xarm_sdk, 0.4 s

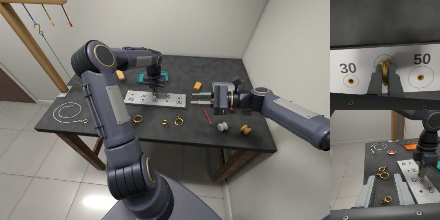R 412 217 215, -43 87 -25, 89 45 4, 30. L 457 480 48, 0 -1 -100, 44 -90 0, 8. Camera 32 51 649, 48 40 -78, 64 -77 0
right.set_servo_cartesian([412.4, 216.5, 214.6, 170.6, -75.3, 125.8])
right.set_gripper_position(230)
left.set_servo_cartesian([457.2, 479.9, 48.3, 179.7, 0.3, 25.8])
left.set_gripper_position(61)

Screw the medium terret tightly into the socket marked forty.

right.set_servo_cartesian([412.3, 216.5, 214.9, 170.6, -75.3, 125.9])
left.set_servo_cartesian([456.0, 480.3, 48.1, 179.9, 0.4, 24.9])
left.set_gripper_position(308)
